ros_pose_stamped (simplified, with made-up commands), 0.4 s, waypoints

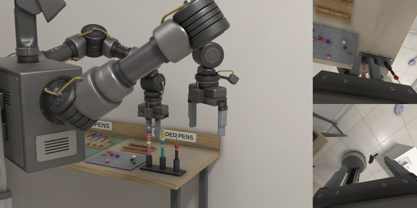R 427 -347 278, 0 0 -100, 0 -100 0, 110. L 583 129 119, 0 0 -100, 43 -90 0, 23. Camera -478 -1349 640, 58 79 -21, 81 -59 -1
right_pose: {position: {x: 0.4274, y: -0.3468, z: 0.2778}, orientation: {x: -1.000, y: 0.000, z: 0.000, w: 0.000}}
right_gripper: {position: 0.1100}
left_pose: {position: {x: 0.5827, y: 0.1286, z: 0.1193}, orientation: {x: 0.975, y: 0.221, z: -0.001, w: 0.001}}
left_gripper: {position: 0.0230}

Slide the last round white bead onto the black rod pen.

right_pose: {position: {x: 0.4276, y: -0.3464, z: 0.2778}, orientation: {x: -1.000, y: 0.000, z: 0.000, w: 0.000}}
left_pose: {position: {x: 0.5531, y: 0.2221, z: 0.0416}, orientation: {x: 0.975, y: 0.221, z: -0.001, w: 0.001}}
